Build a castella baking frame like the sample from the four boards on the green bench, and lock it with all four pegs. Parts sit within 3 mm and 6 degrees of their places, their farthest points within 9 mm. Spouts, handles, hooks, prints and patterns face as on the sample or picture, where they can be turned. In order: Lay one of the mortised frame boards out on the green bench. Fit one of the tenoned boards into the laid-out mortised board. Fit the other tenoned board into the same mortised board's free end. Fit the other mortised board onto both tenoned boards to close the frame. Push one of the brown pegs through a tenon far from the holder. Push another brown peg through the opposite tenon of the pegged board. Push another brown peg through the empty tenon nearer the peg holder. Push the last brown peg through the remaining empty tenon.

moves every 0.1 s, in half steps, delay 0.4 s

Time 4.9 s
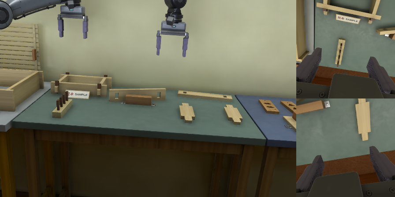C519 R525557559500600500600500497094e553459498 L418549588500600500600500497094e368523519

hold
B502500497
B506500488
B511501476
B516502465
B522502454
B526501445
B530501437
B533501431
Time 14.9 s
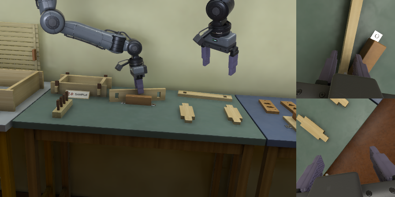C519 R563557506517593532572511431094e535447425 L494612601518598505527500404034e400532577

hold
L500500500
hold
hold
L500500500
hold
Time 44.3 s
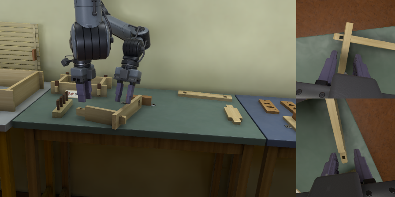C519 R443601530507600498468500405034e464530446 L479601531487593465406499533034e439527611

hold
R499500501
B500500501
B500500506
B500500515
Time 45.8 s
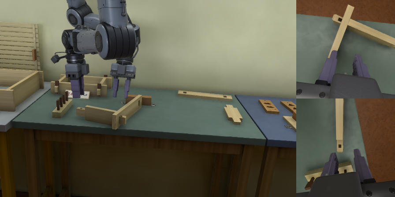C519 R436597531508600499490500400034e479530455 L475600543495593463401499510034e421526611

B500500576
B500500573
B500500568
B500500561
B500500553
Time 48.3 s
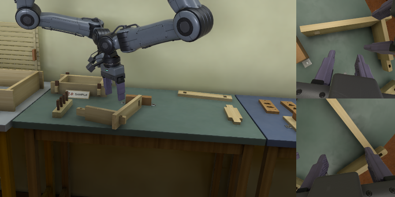C519 R474599542510599511569501428076e534518484 L468592566533584457437486424042e372528585

R610506522504482496500 L533482503484472499500
R607506522504482496500e544450502 L531482504484472499500
R607506522504482496500 L533482506486472498500
R607506522503482497500 L536482506486472498500
R606508521503482497500 L533482506484472499500
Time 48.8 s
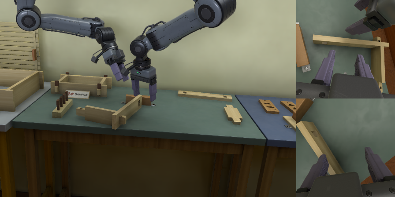C519 R504600548512598517581501441076e548506480 L477588567545578456458475413042e374529581

R607510522506482497500 L533482506484474499500
R607510522506482497500 L533482506486474498500
R608510521504482496500 L533482506486472498500
R607510522504482496500 L533482506484472499500
R607510522504482496500 L533482506484472499500
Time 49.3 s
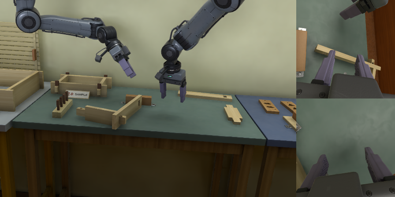C519 R533602555512597523590500456076e557494480 L486582568557571459482462409042e375531575

R608508521504482496500 L533482506486472498500
R607508519504482496500 L533482506486472498500
R606510521504482496500e507500534 L531482507484472499500
R604510522504482496500 L531484507484474499500
R600508521504484496500 L529484507487476499500
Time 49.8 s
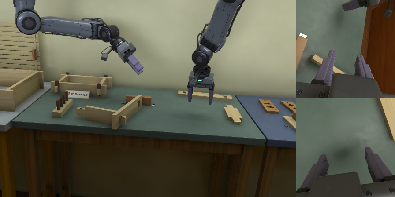C519 R563605561510595529596498472076e561490482 L496577570568564465504449414042e377532568

R586508516503486497500 L526486505489478498500
R563506511503490497500 L519488503491482498500
R541504508501494496500 L513494504494488500500
R519502503500496497500
L501498501
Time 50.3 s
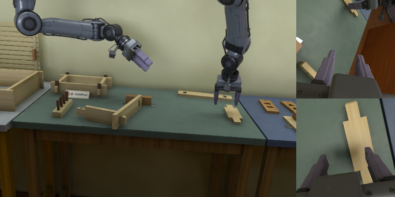C519 R591608567508594534599495489076e562491492 L504573572576559475524438425042e380533560

R500500500
hold
hold
R501506501
R501514501
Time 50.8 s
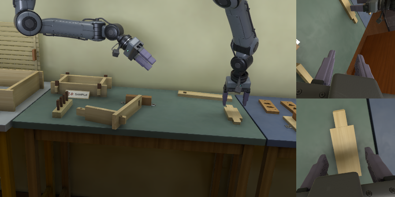C519 R599608568508593535600494494076e561492498 L506572572578558478529435430042e382533556

R500524500
R500534500
R500538500
R500536500500502500500
R501526499
R500518500
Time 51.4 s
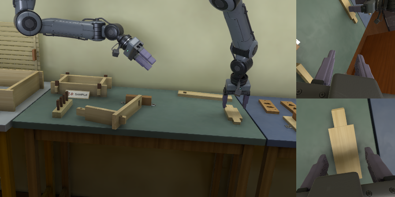C519 R599612568508593535600494494076e560494501 L506572572578558478529435430042e382533556

hold
hold
hold
hold
R500500500500500500460
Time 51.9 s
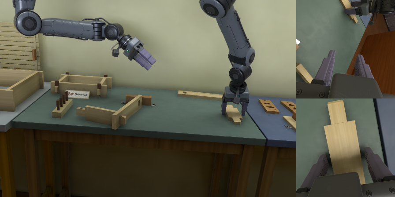C519 R599620568509593535600494493076e555500508 L506572572578558478529435430042e382533556

R500500500500500500460
R500500500500500500460
hold
R500500500500500500460
R500500500500500500490
R500498500500500500490
R500490500500500500490 L503500500499498499500
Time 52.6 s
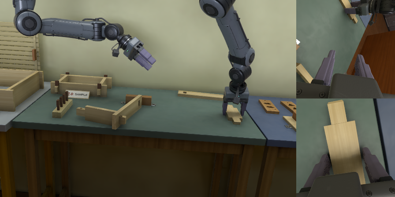C519 R599620568509593535600494493060e555500508 L506572572578558478529435430042e382533556

R497480500501500501500 L504498501497496500500
R489464500502502504500 L508496500496494499500
R478452504503506508500 L511496502494492497500
R459442509505510513500 L514496502493488499500
R441438514508514518500e522462447 L516494504490486499500
R424440517511518524500e516464447 L517492502490486499500
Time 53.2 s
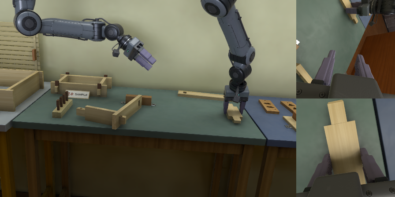C519 R599617569508593535600494493058e556499505 L507571572579558479530434431042e382533556

R413442521513520528500 L517492505491486498500
R406444523514522529500 L519492503491486498500
R406444523514522529500 L519494503489486498500
R406444523514522529500 L519494503489486498500
R408444524514522529500 L517492505491484498500
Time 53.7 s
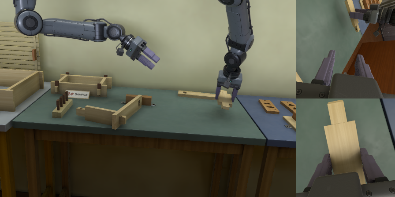C519 R586602571500592540598508481058e562490491 L511570573582555483536429439042e384532552

R409444522511522529500 L517492505491484498500
R410444521513522528500 L516492504490486499500
R422450520512520525500 L516494504491488498500
R434460516509514519500e501490487 L511496502493490499500
R454472512506510514500 L509496502496494499500
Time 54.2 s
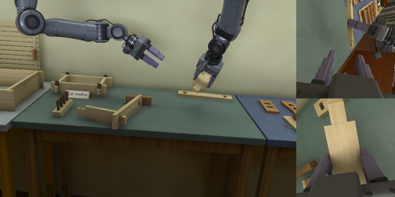C519 R560587577486584553586537464058e563484479 L516568574585552490542423452042e388532546

R473480508505508510500 L506496503497496500500
R486490503
R496498502501500501500 L501500499
hold
hold
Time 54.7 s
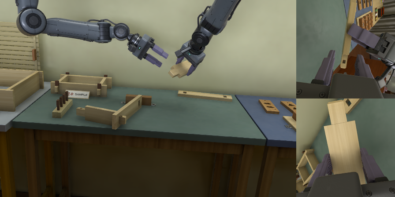C519 R541574582479575562569556455058e563482474 L519566575586550495545419462042e391531543

R501500499 L506502500501498501500
L514506499503498503500
L523510499504498504500e515500514
L530514500506498505500e515502528
L533518500e521500527
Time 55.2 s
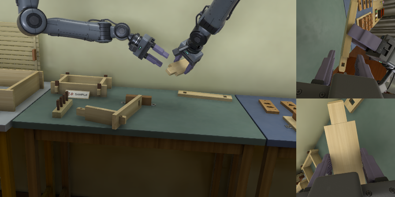C519 R539573582478574564567559455058e562482474 L520566575586550495545419463042e391531542

L531518499503500503500e521500527
L523514499e515500528
L514510499e507502522
L506504500e502502513
hold
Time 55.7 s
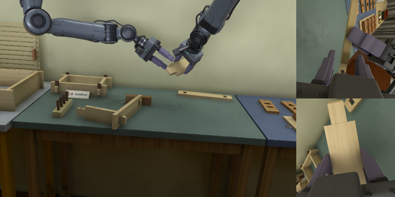C519 R539573582478574564567559455058e562482474 L525569575585553498549422461042e395531547

hold
L500500500500500500460
L500500500500500500460
L500500500500500500460
hold
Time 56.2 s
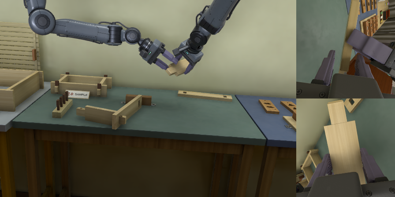C519 R539573582478574564567559455058e562482474 L530572575584554499549423460042e397531552

L500500500500500500463
hold
hold
hold
hold
hold
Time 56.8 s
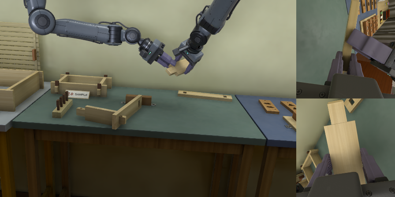C519 R539573582478574564567559455058e562482474 L530572575584554499549423460015e397531552

hold
hold
R500500500500500500517
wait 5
R501496496
R502490491
R501480484
R496472478497498497500 L497500500501502499500
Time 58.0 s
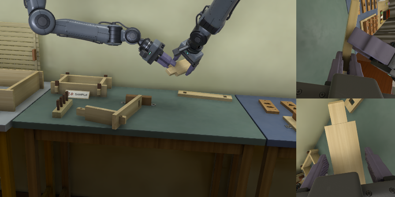C519 R539573582478574564567559455075e562482474 L530572575584554499549423460014e397531552

R489468474493496496500 L489502500504504501500
R478464474491494495500 L479504502509510502500
R466466477490492491500 L466508504512516505500
R455470481485492489500 L454510506514520505500
R446474485482490487500 L442512507519524506500
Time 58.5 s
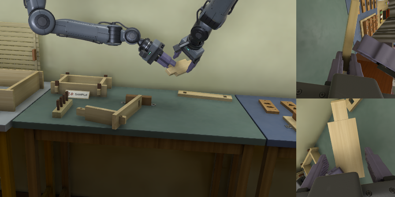C519 R539569579479575563568557455075e563477471 L530572575584554498549423460014e397531552

R443476488482488487500 L437514507520528508500
R444482487481490488500 L434514507523530507500
R449494488483490489500 L434514507523532507500
R451510488485490489500 L432516506522530509500
R456526489485492489500 L434516507522530509500
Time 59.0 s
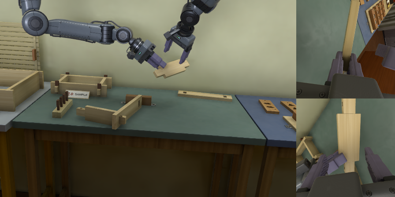C519 R527560572482585550577543454075e565472471 L517574576580559491544432441014e389532557

R460540490487492491500 L434518507522530509500
R461552492488492492500 L434522510523530507500
R463558490488492492500 L432524509523530507500
R464560489487494491500 L432526506522530509500
R466562490488494489500 L432528509522530509500
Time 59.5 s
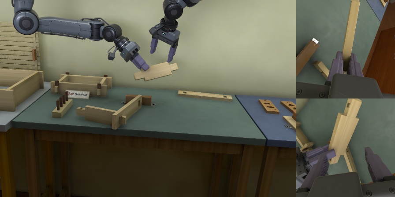C519 R514562569488592536585528456075e564483481 L499579578571568483528451417014e376532567

R464560492490494491500e475542534 L434528510523530507500
R464560492488492492500 L432528509523530507500
R467560492488492492500 L432528509522530509500
R466560490488494492500 L434528510522530509500
R466558490488494492500 L434528510522528509500
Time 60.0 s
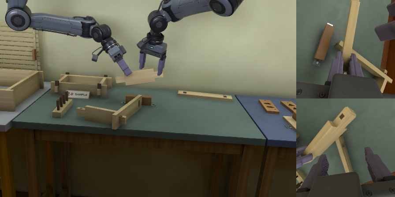C519 R504578566494597525590516459075e557498490 L480586580560578480505472404014e365529577

R467552492491494492500 L440524510520526508500
R473544494493494493500 L449520508517522505500
R481534494494496495500 L462516506513518504500
R487524496496498496500 L473512503509512502500
R493514496 L486506503506506503500
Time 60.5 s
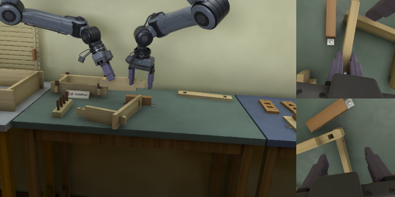C519 R494595564500599514593505464075e548509499 L462593582547586483479492403014e354524584

hold
L500500500
hold
hold
R501504501500500500460 L500504500
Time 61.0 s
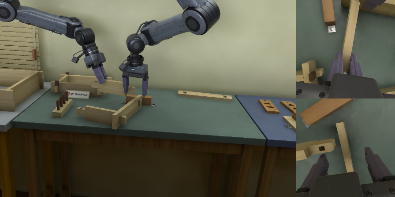C519 R490602563504599510594500467075e542514503 L454597584542589485467500406014e349521586

R501510501500500500460 L500510500
R500520503500500500460 L501518499
R500526503 L499526499
R500532503500498500474 L499534499
R502534504 L500538500
R502528504 L500536500
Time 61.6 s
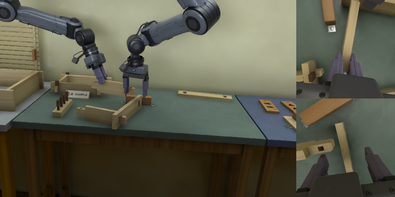C519 R491602563504599510594500467075e542514503 L454598584542589485467500405014e349522586

R502522504 L500530500500498500500
R499514501e500498508 L499522499
R499508499 L500514500
R501502501
L500500500
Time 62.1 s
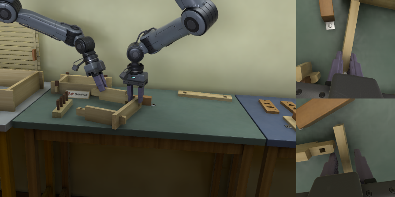C519 R491611564504599510595500468034e541515504 L454607583542589485467500405014e351523585

R500500500
hold
R500500500500500500466
R500500500
hold
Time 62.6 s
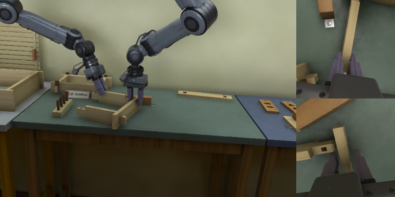C519 R491613564504599510595500468034e541515505 L453610583542589486468500405014e351523584

hold
hold
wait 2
L503500500
L504502498
L508502497
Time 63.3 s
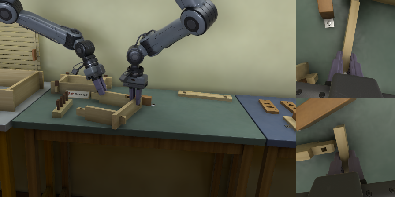C519 R491613564504599510595500468015e541515505 L453610583542589486468500405014e351523584

L511500497
L515500495
L520500493
L524500492
L525500490
L522500493
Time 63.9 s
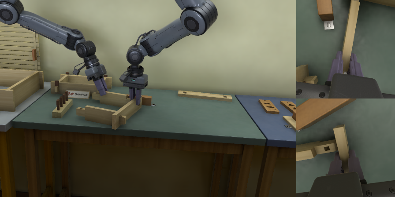C519 R491613564504599510595500468015e541515505 L455611583542589486468500405014e353524584

L517500494
L510500495
hold
hold
L504500498499500499500
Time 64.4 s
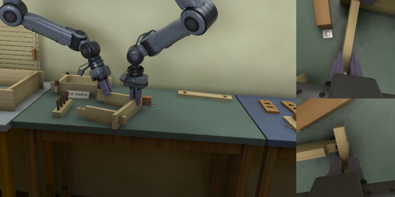C519 R491613564504599510595500467015e541514505 L460611581542589485468500405014e357526583

L511500497
R497500500500500503500 L520502493
R494500500 L524502492500500497500
R489500503500498506500 L521504492498500496500
R485500505502496507500 L515506495497500494500
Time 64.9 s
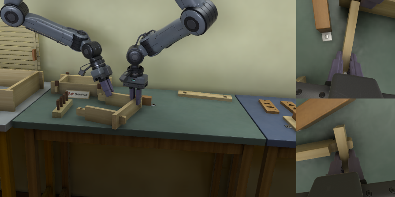C519 R491613564504599511595500468015e541514505 L462611580542589485468499405014e358526583

R486500503502496507500 L513506495
hold
R489500503500498506500 L510504495
R493500502500498503500 L506504497500500497500
R494500500 L504502498500500500500
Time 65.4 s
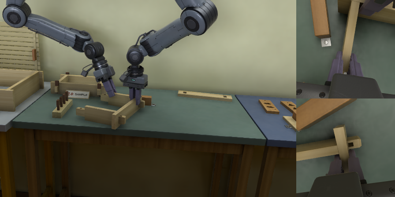C519 R490613564503599511595501468015e541514505 L465611579543589485468499405015e361527582

R499500499500500500500 L503502497
L501500499
hold
hold
R499500501499498501519 L501502499500500500519
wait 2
R497500500
hold
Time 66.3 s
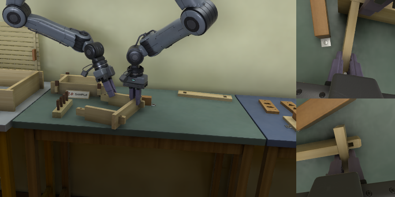C519 R490613564503599511595500468015e541515505 L465611579543589485468499405014e361527582

L500500503
hold
hold
R500496500 L497496500
R501490499 L494490500
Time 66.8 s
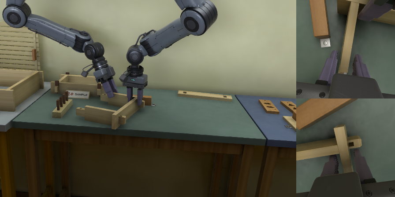C519 R490613564503599510595501468034e541515505 L465611579543589485468499405033e361527582

R500480497 L490482502
R500468497 L487472505
R500462497 L483466506
R498462496 L483466506
R498466496 L485470505
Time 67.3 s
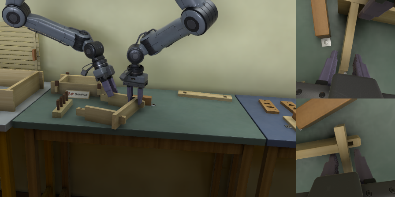C519 R490611564502599510595501468034e541514505 L465609579543589485468500405033e360527582

R500476497 L489478503
R500486497 L494488503
L499494501
hold
hold
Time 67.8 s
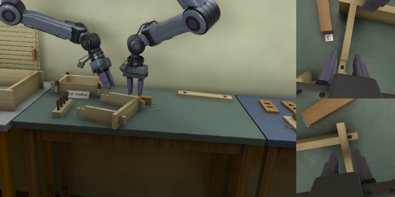C519 R490602563502599510595501468034e542514503 L460601581543589485468499405033e355525584

hold
B500500504
B500500515
B500500531
B500500545
B500500557
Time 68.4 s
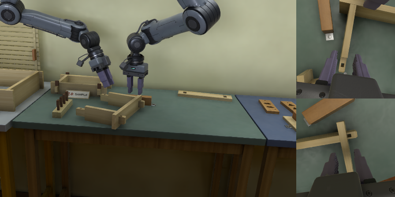C519 R490601563502599510595501468034e542514502 L460600581543589485468499405033e354524584

B500500565
B500500569
B500500568
B500500564
B500500556
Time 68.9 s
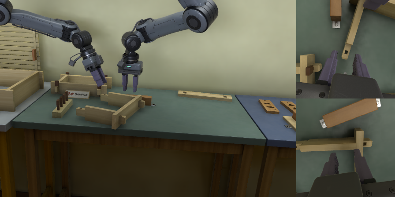C519 R484601570501599510598501481034e544514517 L452600585545589491481499402033e346524574

B500500544
B500500529
B500500513
hold
hold
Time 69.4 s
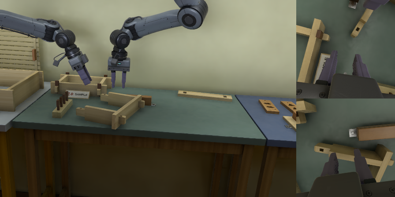C519 R469601583498599510600501507034e541514545 L434600588546589503507499400033e336524551

hold
hold
R507500504500504500540 L501498501499498499508
R515502508500508500540 L504496501
R526502513500514500540 L508494500496496499500
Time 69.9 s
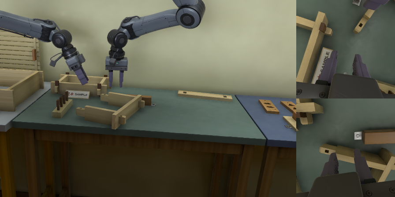C519 R467601584498599510599501511034e539514551 L432600588546589504511499401033e334524546

R535502518501520501540 L513490501494494497500
R546504526501528501535 L516488504491494498500
R557506533503534500500 L516486504491492498500
R562506535503536500500 L517484505490490496500
R564506534501538501500 L520484502490490496500
R568506535501538501500 L521484503490490496500
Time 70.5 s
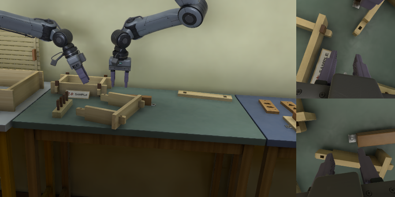C519 R471601586499599510600501503048e542512550 L433599588547588503513497401035e335525546

R567506537503538500500e517484499 L520482505490490496500
R565506535501538499500 L520482505488490495500
R564506537501538501500 L520482505488490495500
R565506535501538501500 L520484505489490498500
R567506534501538499500 L521484503489490498500
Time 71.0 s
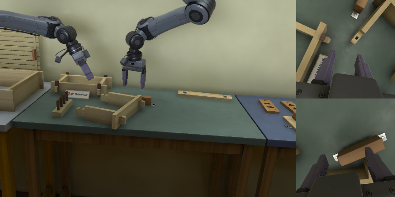C519 R489603596502599512594502467076e548509546 L438594589550587500522487403041e340526548

R564506534503538500500 L520482505490490496500
R564506534503538500500 L517484505490490496500
R567506534501538501500 L517486502493492496500
R564504537501538501500 L514490502494494497500
R564504537503538500500 L507494501496496499500
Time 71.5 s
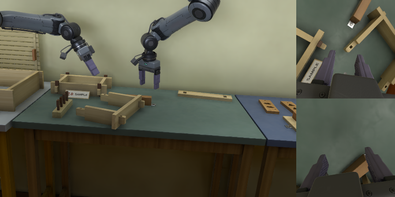C519 R507604606507599512576503435076e550506546 L444589591553585495531476408041e346528549

R565506535501538499500e498496517 L504496501496496499500
R567506534501538499500 L503498500
R565506535503538500500 L503498500
R564506534501538501500
R564506534501536501500
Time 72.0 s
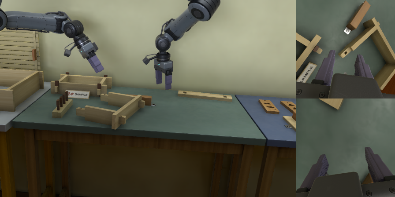C519 R525606616510599511548505412076e550506547 L448586591556583494536469412041e349529550

R562504535503536500500e477512519
R558504531501534499500e471518517
R548506522501530499500e477510519
R539504520501524499500
R529502516501516499500
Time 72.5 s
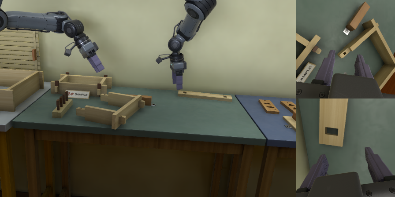C519 R543608626513599508513506401076e548506554 L448585591556582493537468413041e350529550

R517502511501510501500
R509500505
hold
R500500500
hold
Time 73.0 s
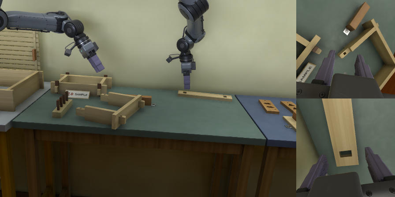C519 R555609632515599505488507401076e542508559 L448585592556582493537468413041e350529550

R500502500
R500506500
R500514500500500497500
R499524499
R499532499
R501536499
